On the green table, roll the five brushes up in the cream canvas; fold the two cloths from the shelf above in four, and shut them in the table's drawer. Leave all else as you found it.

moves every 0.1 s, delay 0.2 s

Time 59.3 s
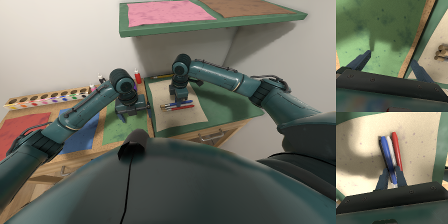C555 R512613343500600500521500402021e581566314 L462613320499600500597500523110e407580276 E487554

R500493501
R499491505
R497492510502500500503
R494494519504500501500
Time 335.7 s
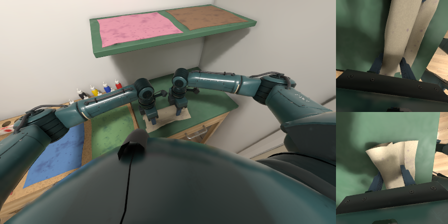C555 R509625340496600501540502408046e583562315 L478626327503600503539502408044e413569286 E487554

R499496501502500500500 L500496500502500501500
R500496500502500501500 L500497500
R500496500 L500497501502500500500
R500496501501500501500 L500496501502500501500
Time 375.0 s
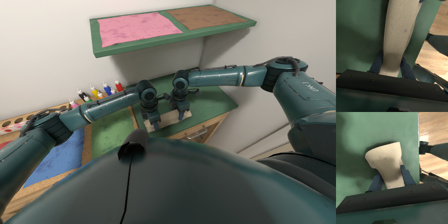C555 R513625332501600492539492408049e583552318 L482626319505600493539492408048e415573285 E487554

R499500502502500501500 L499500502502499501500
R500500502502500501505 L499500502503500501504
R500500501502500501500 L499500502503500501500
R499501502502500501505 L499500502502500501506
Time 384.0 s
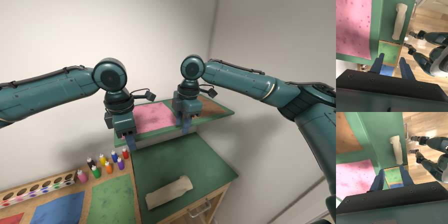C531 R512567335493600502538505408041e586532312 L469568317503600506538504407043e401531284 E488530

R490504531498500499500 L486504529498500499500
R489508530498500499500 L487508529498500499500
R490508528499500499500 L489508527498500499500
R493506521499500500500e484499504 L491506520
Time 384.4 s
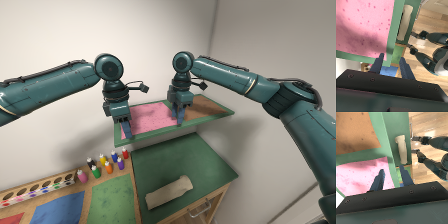C531 R508567348494600500538502407041e578531315 L463567329504600504538502407043e402532285 E488530

R496504514 L494503513
R498501507500500500500 L497501506500500500500
hold
hold
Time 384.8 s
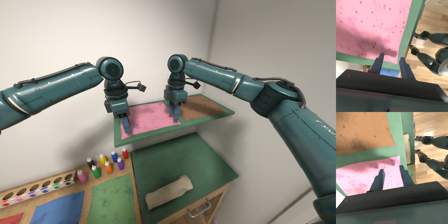C531 R505569356494600498538500407041e571531317 L460569336505600502537500407043e403533286 E488530

hold
R500501500 L500501500
R500502500 L500502501
R500504500 L500504502
R500506500 L499506502
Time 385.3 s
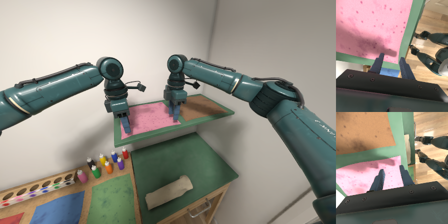C531 R505569356495600498538500407041e570532318 L459570336505600502537500407043e404534286 E488530

R500507500 L499507502
R500507500 L498507502
R500507501500501500500 L499506502
R500507501 L499506502501500500500
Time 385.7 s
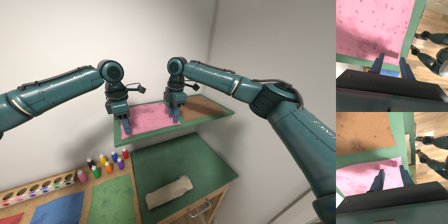C531 R505571356495600498538500407041e570533318 L459572337505600502538500407043e403535286 E488530

R500505500 L499505502
R500503500 L499503501
hold
hold
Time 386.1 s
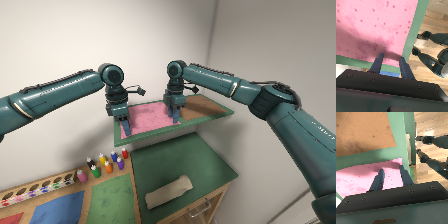C531 R505574356495600498537500407041e571534318 L459574338505600502537500407043e403536286 E488530

hold
R500500500 L500501500
R500501500 L500502500
R500503500 L500503500
R500504500 L500503500
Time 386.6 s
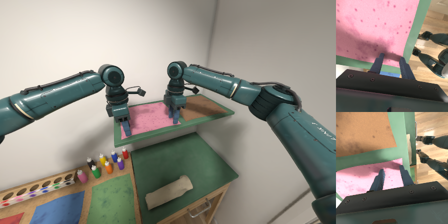C531 R505574356495600498537500407041e571534318 L459575338505600502537500407043e403536286 E488530

R500503500 L500502500
R500503500 L500502500500500500497
R500504500 L500503500
hold
R500504500 L500503500500500500496
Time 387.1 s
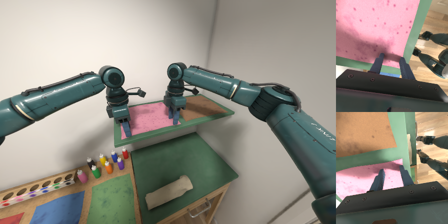C530 R505576356495600498537500407041e571535318 L459576338505600502537501407043e403537286 E488530

L500503501500500500508
R500504500500500499496 L500503501500500500504
L500503501500500500505
R500503500500500500500 L500503500500500500510
hold
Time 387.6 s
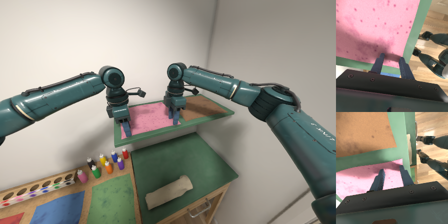C530 R505576356496600498537500407037e570535318 L459576338505600503537501407036e403537287 E488530

R499503501500500500495 L500503501500500500495
L500503501500500500495
L500502501500500500495
R500504501 L500503501500500500495
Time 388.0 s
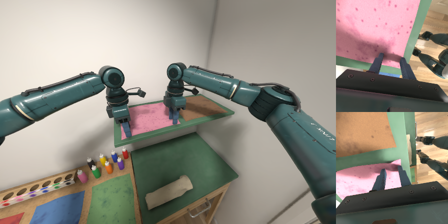C530 R505576356496600498537500407032e570535318 L459576338505600503537501407037e403537287 E488530

hold
R500503501 L500503501500500500496
hold
hold
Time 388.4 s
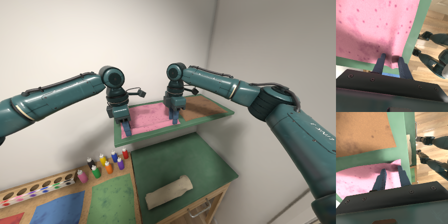C530 R505576356496600498537500407032e570535318 L459576338505600503537501407031e403537287 E488530

R500504501500500500495 L500503501500500500495
hold
R500504501500500500495
hold
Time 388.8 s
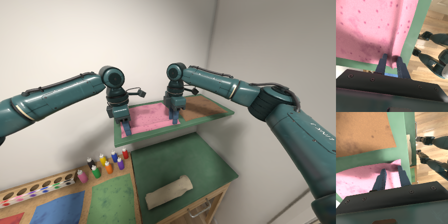C530 R505576356496600498537500407031e570535318 L459576338505600503537501407026e403537287 E488530

R500503501
hold
R500504501500500501495 L499503501500500500495
hold
R500504501500500500497 L500503501500500500497
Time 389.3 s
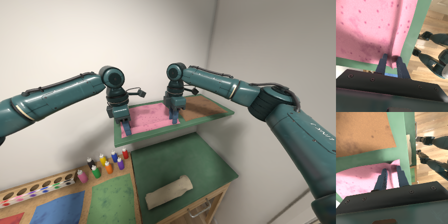C530 R505576356496600498537500407022e570535318 L459576338505600503537501407026e403537287 E488530

hold
hold
R500503501
R500503501500500500496 L500503501500500500495
hold
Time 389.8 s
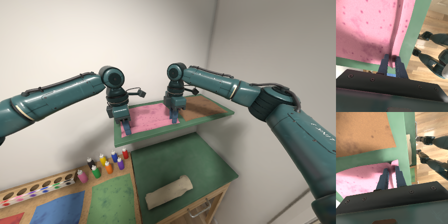C530 R505576356495600498537500407019e571535318 L459576338505600503537501407019e403537287 E488530

R499504501
hold
R500504501500500500495 L499503501499500500495
hold
hold
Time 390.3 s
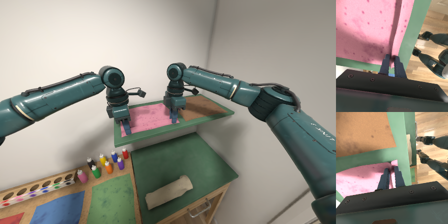C530 R505576356495600499537500407011e571535318 L459576338505600503537501407010e403537287 E488530

R500503501 L500503501
R500504501500500500497 L500503501500500500497
hold
L500503501500500500504
